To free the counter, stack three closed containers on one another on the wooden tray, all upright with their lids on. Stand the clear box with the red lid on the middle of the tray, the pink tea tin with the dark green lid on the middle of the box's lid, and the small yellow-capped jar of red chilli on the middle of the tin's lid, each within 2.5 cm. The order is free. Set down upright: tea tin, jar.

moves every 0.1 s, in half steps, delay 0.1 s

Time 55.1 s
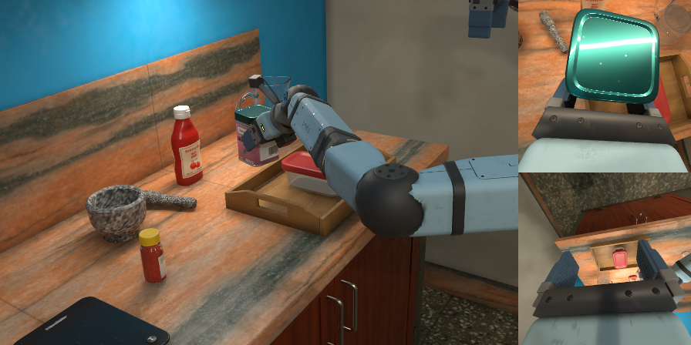C524 R606558530500600500442500418094e657552607 L499614554456562565583500555073e540590426

L595492554502528500500
L593508553500530500500
L586524548500532500500
L575534541502530500500
L553534528502522500500
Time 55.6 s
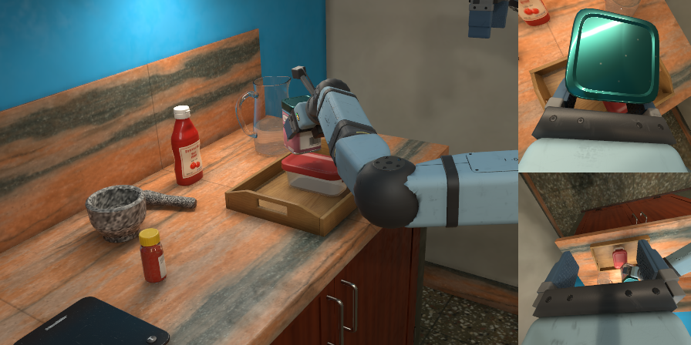C524 R606558530500600500442500418094e657552607 L521616567475562574595500532073e541592432

L533526517500514500500
L515512506
hold
hold
hold
L500514500
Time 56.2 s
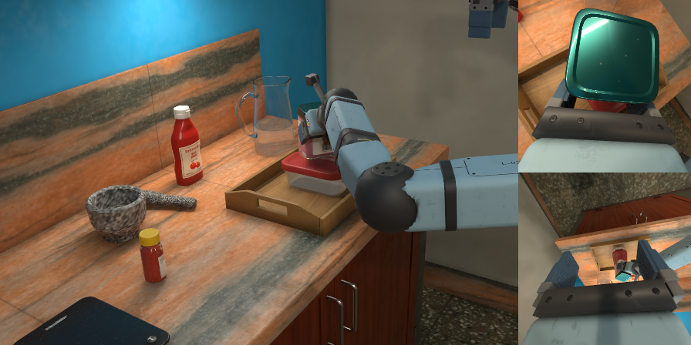C524 R606558530500600500442500418094e657552607 L527621570481562576597500524073e542595435

L500528500
L500530500
L500522500
L502512500
hold
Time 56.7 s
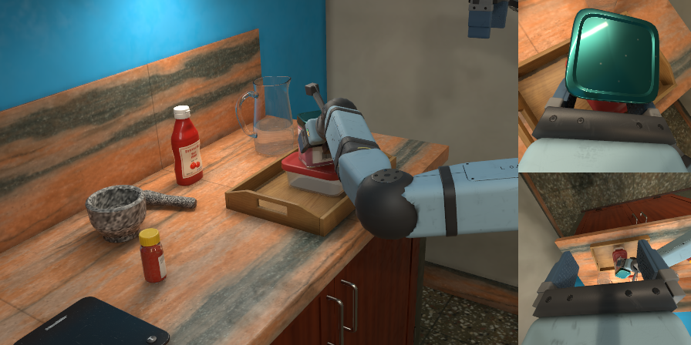C524 R606558530500600500442500418094e657552607 L527627570481562576597500524073e542598435

hold
hold
L500502500500500500521
hold
hold
hold
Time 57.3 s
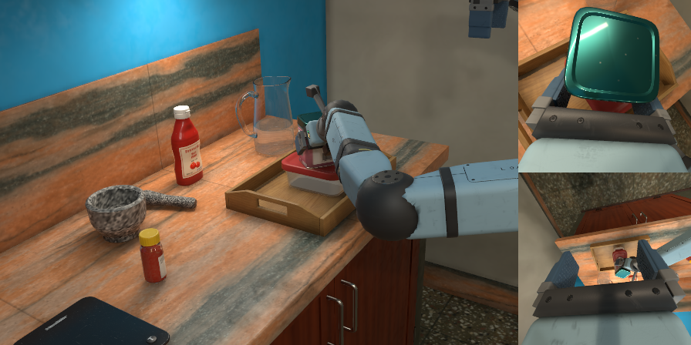C524 R606558530500600500442500418094e657552607 L527628570481562576597500524094e542599435

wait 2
L504486483
L509470464
L510456444
L504454431
L476470423500492500500e495476430
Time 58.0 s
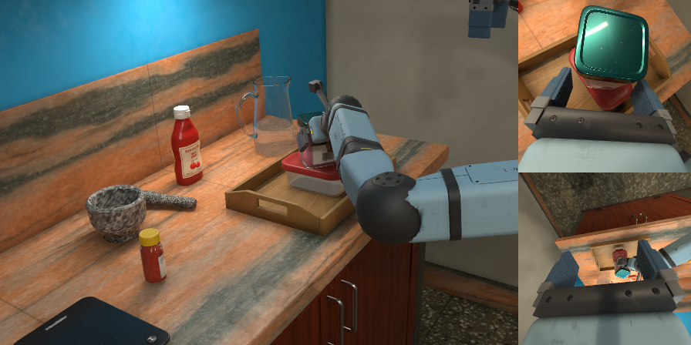C524 R606558530500600500442500418094e657552607 L529622563481562576597500524094e541596427

L446490421500482500496
L428504422500480500500
L424512423500480500495
L420512423500478500500
L422512425500478500500
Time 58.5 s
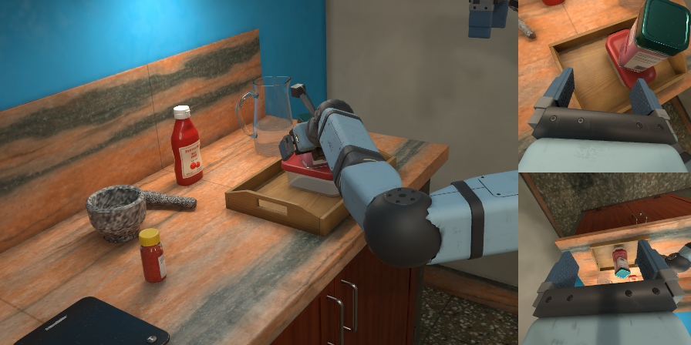C524 R606558530500600500442500418094e657552607 L515619541470561573592500538089e541594408

L422512425500478500500
L422512423500478500496
L422512423500478500500
L422512423500478500500
L422512423500478500500e507494469
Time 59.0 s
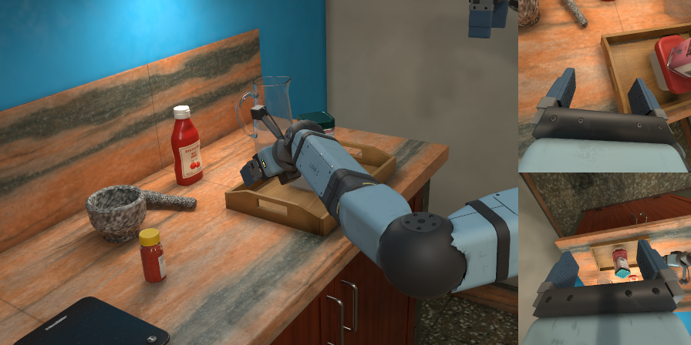C524 R606558530500600500442500418094e657552607 L491623518454561564581500558085e544595392

L422512425500478500496
L422512423500480500500
L422514423498480500500
L422512423498478500500
L424510425500478500497
